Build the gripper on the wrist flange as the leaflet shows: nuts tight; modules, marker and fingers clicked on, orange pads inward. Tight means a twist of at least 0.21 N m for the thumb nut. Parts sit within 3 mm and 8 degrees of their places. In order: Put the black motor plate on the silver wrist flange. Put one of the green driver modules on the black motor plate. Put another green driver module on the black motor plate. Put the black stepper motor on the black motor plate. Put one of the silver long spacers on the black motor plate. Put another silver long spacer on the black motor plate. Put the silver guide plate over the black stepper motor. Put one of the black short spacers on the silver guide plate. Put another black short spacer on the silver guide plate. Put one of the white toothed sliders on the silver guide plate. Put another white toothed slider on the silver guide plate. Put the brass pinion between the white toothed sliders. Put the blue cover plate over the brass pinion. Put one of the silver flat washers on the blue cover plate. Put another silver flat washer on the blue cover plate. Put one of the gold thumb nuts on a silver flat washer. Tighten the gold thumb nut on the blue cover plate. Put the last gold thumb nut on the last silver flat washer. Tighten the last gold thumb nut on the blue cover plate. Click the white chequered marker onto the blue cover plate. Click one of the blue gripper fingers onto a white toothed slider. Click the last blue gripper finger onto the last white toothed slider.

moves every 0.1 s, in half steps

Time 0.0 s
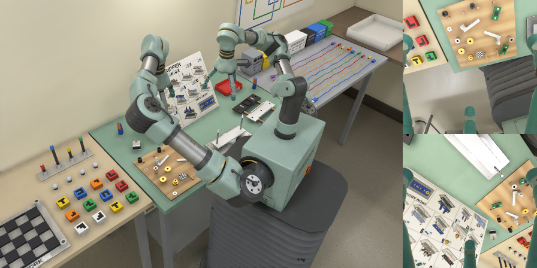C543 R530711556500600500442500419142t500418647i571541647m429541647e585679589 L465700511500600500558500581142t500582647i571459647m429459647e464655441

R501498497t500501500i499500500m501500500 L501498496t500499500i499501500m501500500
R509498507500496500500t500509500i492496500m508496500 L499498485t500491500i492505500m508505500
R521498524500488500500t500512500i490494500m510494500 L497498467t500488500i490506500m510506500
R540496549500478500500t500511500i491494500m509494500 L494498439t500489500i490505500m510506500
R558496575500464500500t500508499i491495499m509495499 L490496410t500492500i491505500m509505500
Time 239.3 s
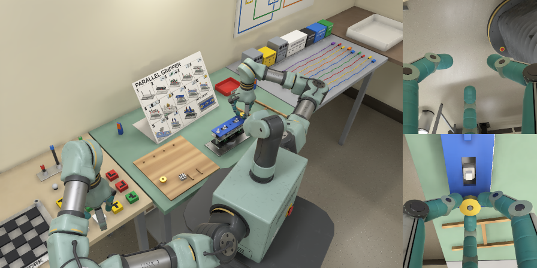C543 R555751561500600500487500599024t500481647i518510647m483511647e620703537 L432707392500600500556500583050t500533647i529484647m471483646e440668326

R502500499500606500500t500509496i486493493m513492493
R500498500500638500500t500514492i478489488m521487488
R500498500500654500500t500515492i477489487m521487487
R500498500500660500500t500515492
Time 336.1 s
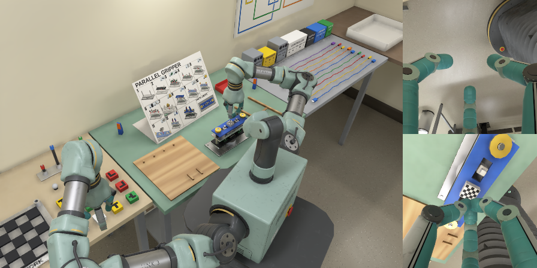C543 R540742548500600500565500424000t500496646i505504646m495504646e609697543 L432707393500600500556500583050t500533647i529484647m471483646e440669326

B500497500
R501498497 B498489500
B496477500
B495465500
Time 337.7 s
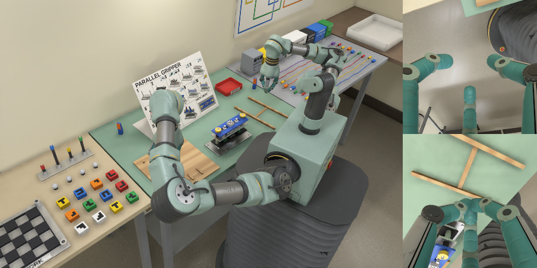C543 R587743598500600500564500424000t500496646i505504646m495504646e655697592 L478707444500600500557501582050t500533647i529484647m471483646e485669375

hold
hold
hold
hold
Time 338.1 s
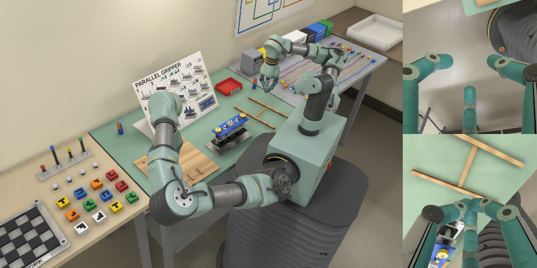C543 R586742597500600501564500424000t500496646i505504646m495504646e655697593 L477707442500600500557500582050t500533647i529484647m471483646e486669376

hold
hold
hold
hold
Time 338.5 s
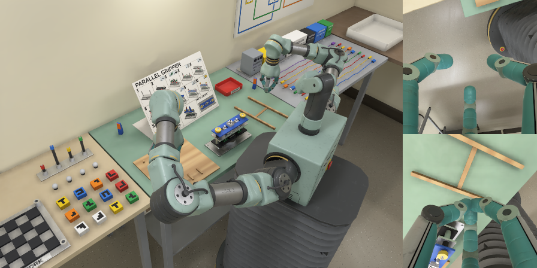C543 R587742598500600500564500424000t500496646i505504646m495504646e656697593 L478707443500600500557500582050t500533647i529484647m471483646e486669376

R500496517500496500500t500525482i470481472
R500498542500492500500t500517488i478486481m522486481
R499498577500486500500t500497496i497497494m503497494
R499498606500482500500t500483500i514507500m486507500
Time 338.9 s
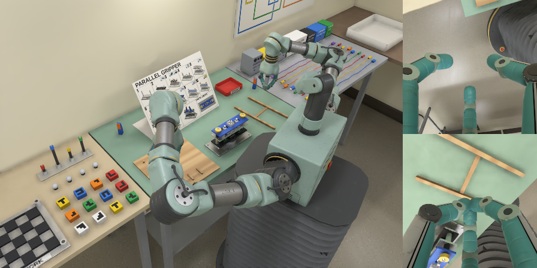C543 R586742604500600500568500426000t500493645i506504645m494504645e655697593 L478707443500600500557500582050t500533647i529484647m471483646e486669376

R496498635500476500500t500485500i516509501m484509501
R496498658500470500500t500484502
R496502673502466499500
R498510678502464499500
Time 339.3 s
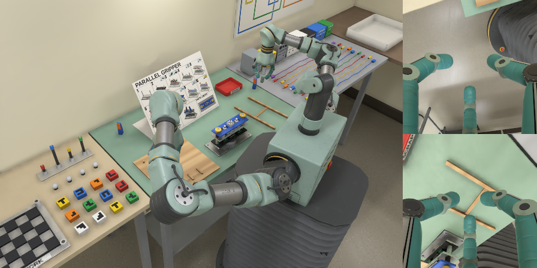C543 R585743627500600499578499437033t500476646i521512647m479512647e648694595 L478707443500600500557500582050t500533647i529484647m471483646e486669376

R498526670503466501500
R498540653503468501500
R498558621503472501500
R498568587504476501500
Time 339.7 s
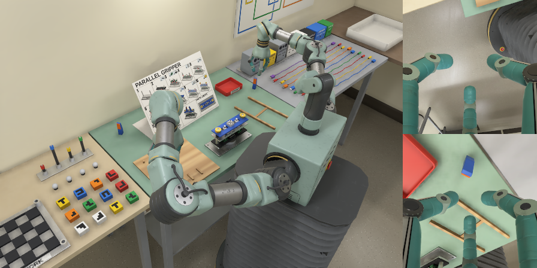C543 R584749650500600498587499450034t500475646i522513647m478513647e634692598 L478707443500600500557500582050t500533647i529484647m471483646e486669376

R499568553504482501500
R502560529504486501500
R502540512
hold
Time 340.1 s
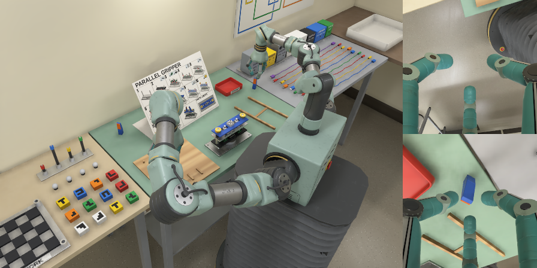C543 R584758655500600500590500457034t500475646i522513647m478513647e628696600 L478707443500600500557500582050t500533647i529484647m471483646e486669376

hold
R499500498500500500500
hold
hold
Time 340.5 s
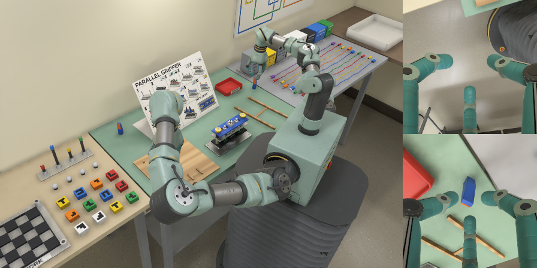C543 R584759655500600500590500457034t500475646i522513647m478513647e628697600 L478707443500600500557500582050t500533647i529484647m471483646e486669376

hold
R501518497
R501540497
R501566497500498500500
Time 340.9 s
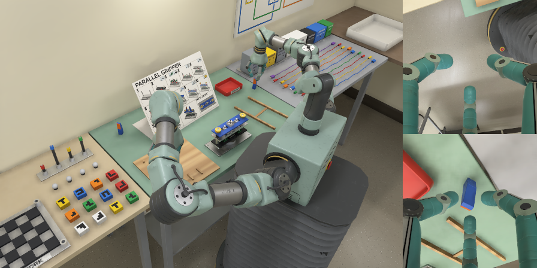C543 R584762655500600500590500457034t500475646i522513647m478513647e628698600 L478707443500600500557500582050t500533647i529484647m471483646e486669376

R501578497
R501574497
R501560497
R501538497
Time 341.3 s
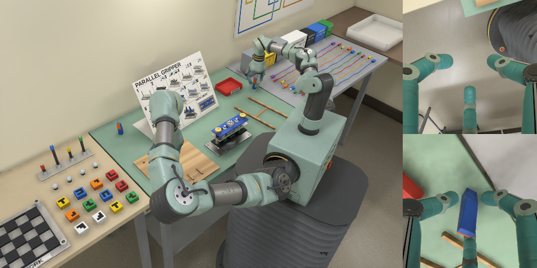C543 R584773656500600500591499458034t500475646i522513647m478513647e627703600 L478707443500600500557500582050t500533647i529484647m471483646e486669376

hold
hold
hold
hold
Rt500504500i496498500m504498500
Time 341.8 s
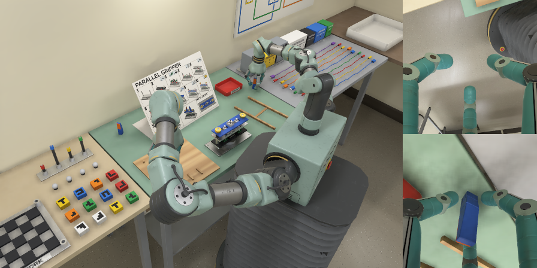C543 R584775656500600500591500458034t500475646i522513647m478513647e627704600 L478707443500600500557500582050t500533647i529484647m471483646e486669376

Ri496497500
Rt500504500i496497500m504497500
Rt500504500i495497500m504497500
Rt500504500i495497500m504497500
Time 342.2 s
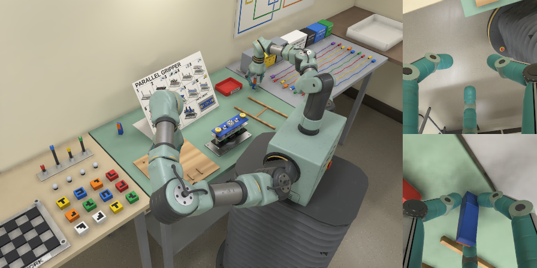C543 R584775656500600500591500458023t500480646i517509647m483509647e627704600 L478707443500600500557500582050t500533647i529484647m471483646e486669376

Rt500504500i495497500m505498500
Rt500504500i497499500m502499500
Rt500501500i498499499
Rt500504498i492496496m508496496
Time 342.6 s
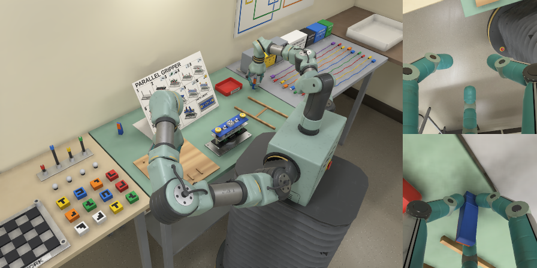C543 R584775656500600500591500458019t500483647i515508647m484509647e627704600 L478707443500600500557500582050t500533647i529484647m471483646e486669376

Rt500509495i486492492m514492492
Rt500512493i482490489m518490489
Rt500511494
Ri483491490
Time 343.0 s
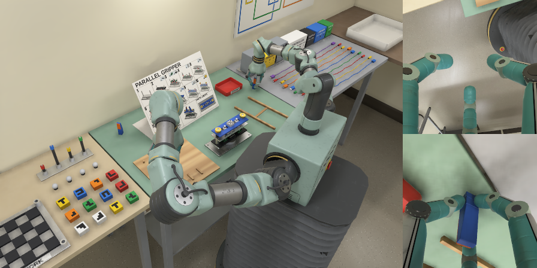C543 R584775656500600500591500458016t500484645i514507646m485507646e627704600 L478707443500600500557500582050t500533647i529484647m471483646e486669376

Rm517492491
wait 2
R501474497
R501450496
R498414488500504500500
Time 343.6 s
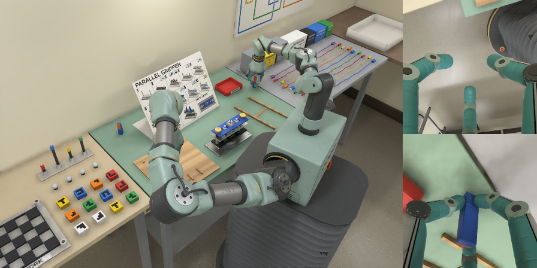C543 R584772656500600500591500458016t500484645i514507646m485507646e627703600 L478707443500600500557500582050t500533647i529484647m471483646e486669376

R493386473500508500500e513446495
R480368443500514500500e528436490
R469364409500516500500
R455378376500518500500
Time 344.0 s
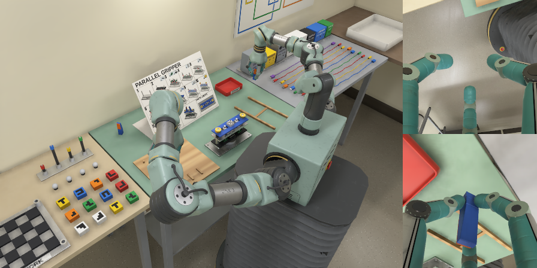C543 R581753648500600500588500452016t500485645i514507646m485507646e632695599 L478707443500600500557500582050t500533647i529484647m471483646e486669376

R446400349500520500500
R440426332499520498500
R436448321499520498500
R434466315497520499500t500510496i482492491m518493491
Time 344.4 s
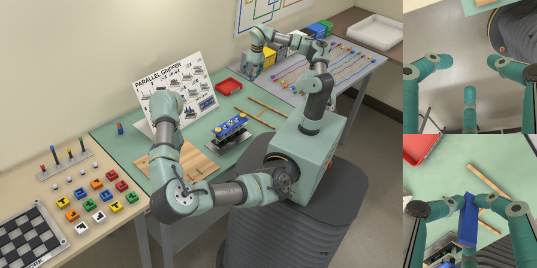C543 R572742624500600501583500444016t500485645i514507646m485507646e638691597 L478707443500600500557500582050t500533647i529484647m471483646e486669376

R431478314498520501500
R431488312498520501500
R431494312498520501500
R432496310498520501500e420484509
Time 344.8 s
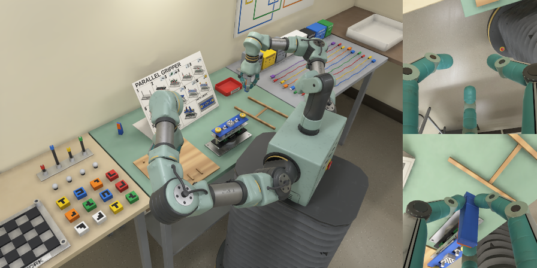C543 R564740600500600501577501436016t500485646i514507647m485508646e634689598 L478707443500600500557500582050t500533647i529484647m471483646e486669376

R433498312498520501500e401480507
R435500317497518499500
R439500329496518499500
R445504348496516499500
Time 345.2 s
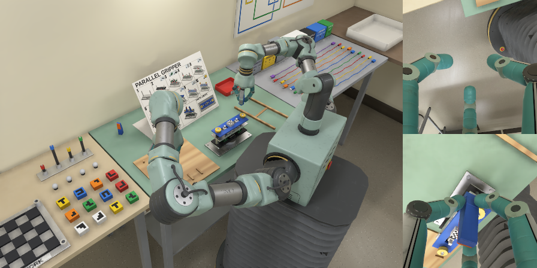C543 R553740570501600501570500428016t500485646i514507647m485508646e619686599 L478707443500600500557500582050t500533647i529484647m471483646e486669376

R454508368496514501500
R465518400496510501500i482493489
R478524429498508501500
R488520460
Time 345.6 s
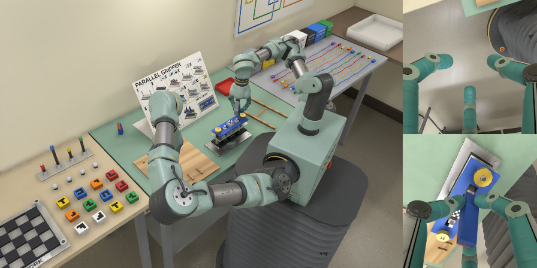C543 R548742556500600500566500425016t500485646i514507646m485508646e604687598 L478707443500600500557500582050t500533647i529484647m471483646e486669376

R495512479
hold
R501500496498500501500
hold
